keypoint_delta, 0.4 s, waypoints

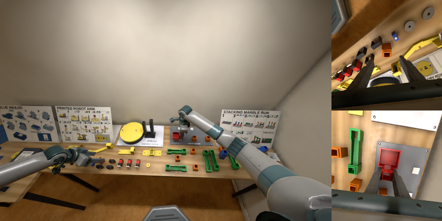R 123 744 496, 0 100 0, 3 0 100, 31. L -451 732 320, 20 91 37, -87 0 49, 77. Base. Camera 813, 0 69 72, 100 0 0

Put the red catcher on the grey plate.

R501522500501499510500499490 L500500500 B500500500
